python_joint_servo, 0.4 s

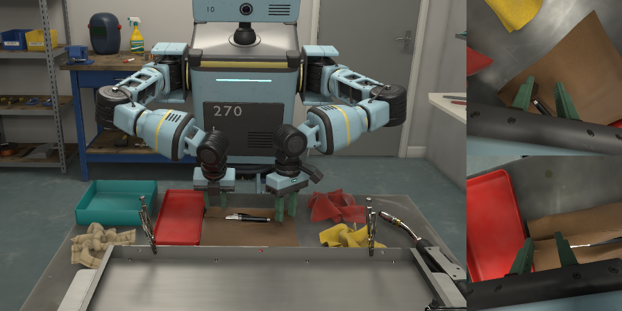R joints 108 23 -102 96 -76 83 -109, 404 -73 42, -34 0 -94, 0 100 0, 36. L joints 110 30 -100 99 -93 79 -70, 487 121 59, 0 0 -100, 64 -77 0, 35. Torso joints 446. Base. Camera 1607 13 659, -93 -3 -36, -3 100 1
right.servo_j([1.881, 0.393, -1.787, 1.684, -1.332, 1.440, -1.897])
right.gripper.move(0.036)
left.servo_j([1.923, 0.523, -1.751, 1.732, -1.632, 1.385, -1.226])
left.gripper.move(0.035)
torso.move(0.446)
base.move(0.000, 0.000, 0.000)

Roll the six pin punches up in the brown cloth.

right.servo_j([1.875, 0.391, -1.789, 1.678, -1.339, 1.436, -1.901])
left.servo_j([1.924, 0.533, -1.757, 1.818, -1.653, 1.383, -1.357])
